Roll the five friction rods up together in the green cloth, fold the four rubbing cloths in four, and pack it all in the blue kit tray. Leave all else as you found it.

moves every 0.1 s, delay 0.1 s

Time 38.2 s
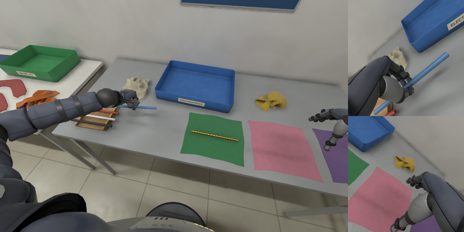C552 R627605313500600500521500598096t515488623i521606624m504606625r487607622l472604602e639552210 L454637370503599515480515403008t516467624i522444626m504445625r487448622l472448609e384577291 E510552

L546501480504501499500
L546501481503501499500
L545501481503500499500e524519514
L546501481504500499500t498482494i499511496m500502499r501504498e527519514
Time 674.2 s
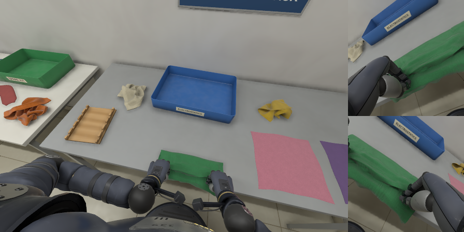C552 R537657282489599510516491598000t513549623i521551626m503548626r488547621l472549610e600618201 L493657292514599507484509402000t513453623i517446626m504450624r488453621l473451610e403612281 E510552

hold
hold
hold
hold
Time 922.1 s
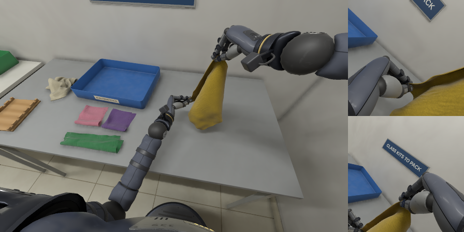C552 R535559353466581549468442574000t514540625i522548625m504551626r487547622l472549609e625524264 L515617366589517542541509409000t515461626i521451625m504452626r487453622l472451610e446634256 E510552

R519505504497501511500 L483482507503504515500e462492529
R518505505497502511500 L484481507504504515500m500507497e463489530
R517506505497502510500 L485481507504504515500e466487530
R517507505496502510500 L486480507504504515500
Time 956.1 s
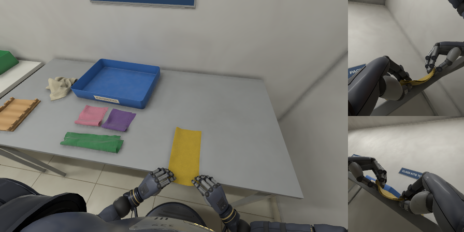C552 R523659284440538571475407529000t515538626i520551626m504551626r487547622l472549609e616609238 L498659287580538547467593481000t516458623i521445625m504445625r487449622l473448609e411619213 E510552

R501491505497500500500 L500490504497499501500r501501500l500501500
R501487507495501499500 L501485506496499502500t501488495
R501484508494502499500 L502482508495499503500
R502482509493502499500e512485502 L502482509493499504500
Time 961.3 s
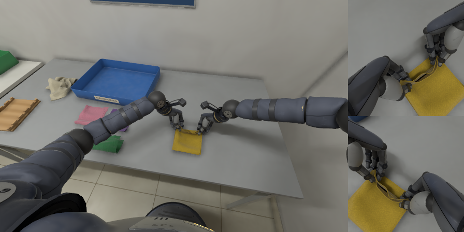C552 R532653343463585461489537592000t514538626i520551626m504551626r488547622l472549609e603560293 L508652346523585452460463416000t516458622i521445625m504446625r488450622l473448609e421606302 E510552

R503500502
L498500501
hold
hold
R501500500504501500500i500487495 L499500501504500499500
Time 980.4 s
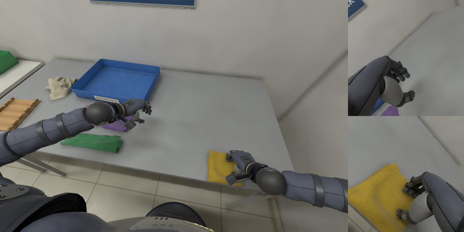C552 R564657299500600501491499600040t515519624i521574625m504574625r487575622l472577609e635573245 L468625345520596518452525416031t515476624i521430625m504430625r487429622l472428609e377584275 E510552

R507503488m499500501
R507502488t500498500
R506502489
R505502490
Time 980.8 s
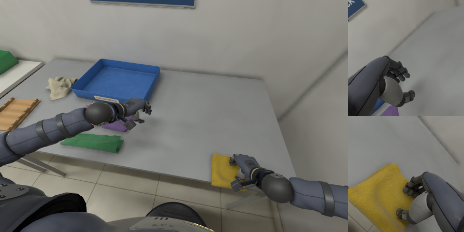C552 R567657295500600501491499600040t515519624i520575625m503575625r487575622l472577609e636572241 L468625345520596518452525416031t515476624i521430625m504430625r487429622l472428609e377584275 E510552

R504502493
Ri501500500m501499500
hold
hold
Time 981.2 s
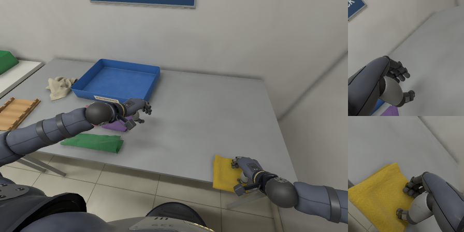C552 R568657293500600501491499600040t515519624i521574625m504574625r487575622l472577609e637571239 L468625345520596518452525416031t515476624i521430625m504430625r487429622l472428609e377584275 E510552

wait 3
R500502498
R500502496
R500502494
R500502494m500501500
R500502495
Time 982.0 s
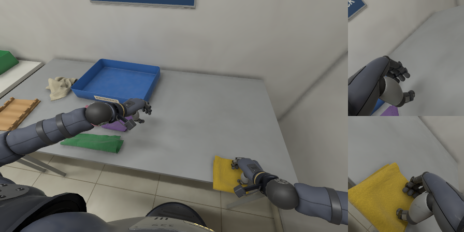C552 R568657292500600501491499600040t515519624i521574625m504574625r487575622l472577609e637571239 L468625345520596518452525416031t515476624i521430625m504430625r487429622l472428609e377584275 E510552

hold
R500502498m500499500
Ri499500501
R500502498
R500497499
R501487500
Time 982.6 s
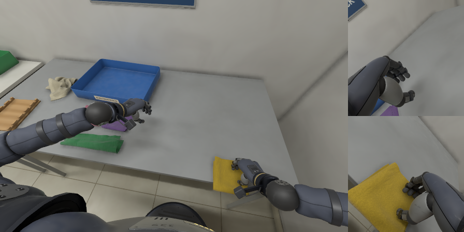C552 R568657291500600501491499600040t514519624i520575626m504574625r487575622l472577609e637571238 L468625345520596518452525416031t515476624i521430625m504430625r487429622l472428609e377584275 E510552

R501475503502499501500t501499500i500499499
R502467506505498502500t501501500i501499499
R504464511508496504500t500503500m500499500r500499500l500499500
R505464515510495505500
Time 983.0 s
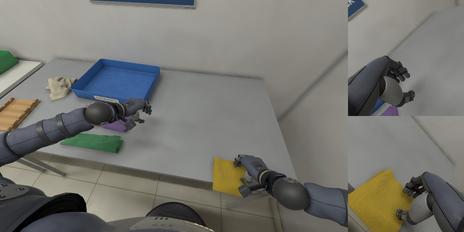C552 R568645294498600506489494599040t515518624i521573625m504574625r487575622l472577609e639564231 L468625345520596518452525416031t515476624i521430625m504430625r487429622l472428609e377584275 E510552

R507467519511496505500t500502500i500499500
R509471523511496504500t500507499i500496500m500498500l500499500
R510474527510496504500t500502500i500499500m500499500r500499500l500499500
R510476529509496504500t500507499i500497500m500498500
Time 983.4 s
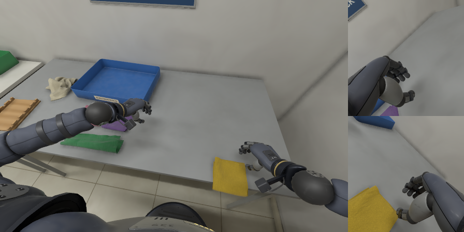C552 R571632303490597521483477596033t515523624i521571625m504572625r487574622l472575609e640559224 L468625345520596518452525416031t515476624i521430625m504430625r487429622l472428609e377584275 E510552

R509481526508496504500t500498500i500501500m499500500
R507487519506497503500m500501500
R505493511t500496501m500501500
hold
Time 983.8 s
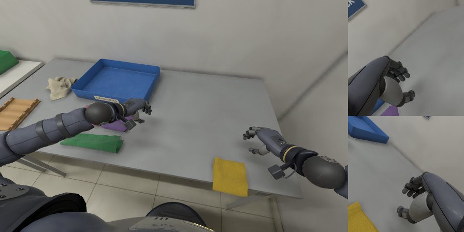C552 R574624313484594530480467592034t515523624i521572625m504572625r487573622l472575609e640557223 L468625345520596518452525416031t515476624i521430625m504430625r487429622l472428609e377584275 E510552

R500500501501500500500
hold
hold
hold
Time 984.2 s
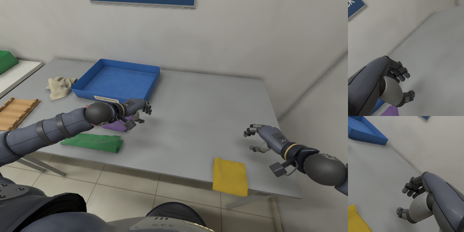C552 R575624314484594531480466592035t515522625i521572625m504572625r487573622l472575609e640558223 L468625345520596518452525416031t515476624i521430625m504430625r487429622l472428609e377584275 E510552

B500500502
B500500506
B500500513
B500500521
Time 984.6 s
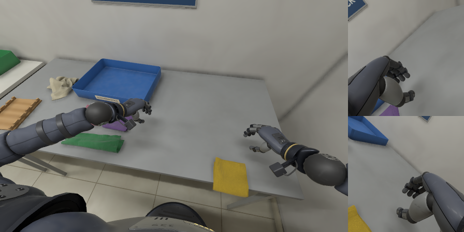C552 R575624314484594531480466592035t515522625i521572625m504572625r487573622l472575609e640558223 L468625345520596518452525416031t515476624i521430625m504430625r487429622l472428609e377584275 E510552

L499500500 B500500528
R499500500 B500500534
B500500540
R499499500 B500500546
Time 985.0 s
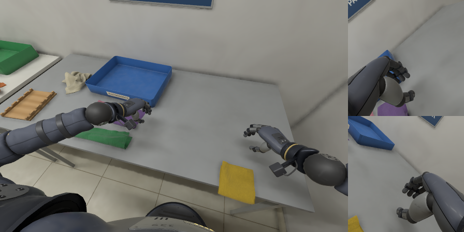C552 R575624314484594531480466592035t515522625i521572625m504572625r487573622l472575609e640558223 L468625345520596518452525416031t515476624i521430625m504430625r487429622l472428609e377584275 E510552

L499500500 B500500552
R499500501 B500500558
B500500562
B500500567
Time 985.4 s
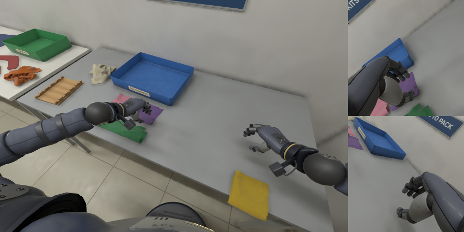C552 R574624314484594531480466592035t515522625i521572625m504572625r487573622l472575609e640558223 L468625345520596518452525416031t515476624i521430625m504430625r487429622l472428609e377584275 E510552

B500500571
B500500575
L499500499 B500500577
B500500580
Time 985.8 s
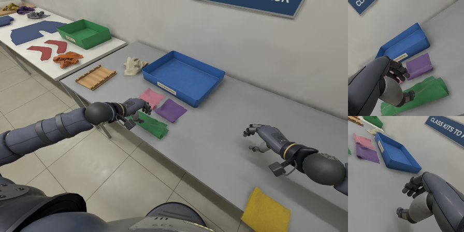C552 R574624314484594531480466592035t515522625i521572625m504572625r487573622l472575609e640558223 L468626345520596518452525416031t515476624i521430625m504430625r487429622l472428609e376583275 E510552

B500500582
B500500583
B500500584
B500500585
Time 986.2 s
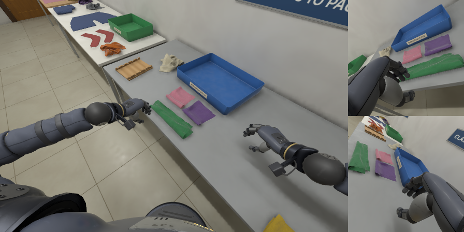C552 R574624314484594531480466592035t515522625i521572625m504572625r487573622l472575609e640558223 L467626345520596518452525416031t515476624i521430625m504430625r487429622l472428609e376583275 E510552

B500500585
B500500583
B500500582
B500500580
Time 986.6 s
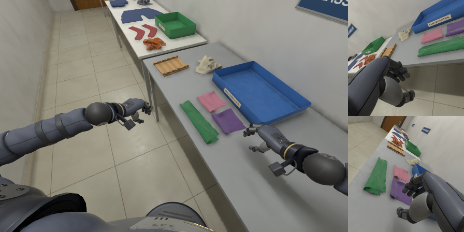C552 R574624314484594531480466592035t515522625i521572625m504572625r487573622l472575609e640558223 L468626345520596518452525416031t515476624i521430625m504430625r487429622l472428609e377583275 E510552

B500500577
B500500574
B500500570
B500500566
